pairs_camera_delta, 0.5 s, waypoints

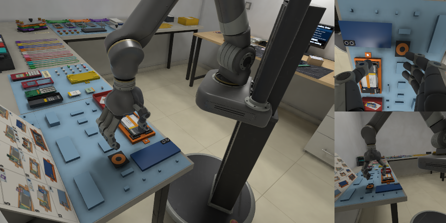R -139 71 672, -10 82 56, -78 28 -55, 85, tips 0 -62 176, 30 47 178, 0 47 178, -30 47 178. Base. Camera 534, 10 -82 -56

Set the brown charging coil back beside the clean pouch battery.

position x=-12 y=+20 z=-25 rotation rx=-0.3 ry=-0.2 rz=+0.2 grip=-40 thumb thumb_x=+0 thumb_y=+21 thumb_z=+0 index index_x=+0 index_y=-19 index_z=+0 middle middle_x=+0 middle_y=-19 middle_z=+0 ring ring_x=+0 ring_y=-19 ring_z=+0 | base forward=+0 left=+0 turn_left=+0.0
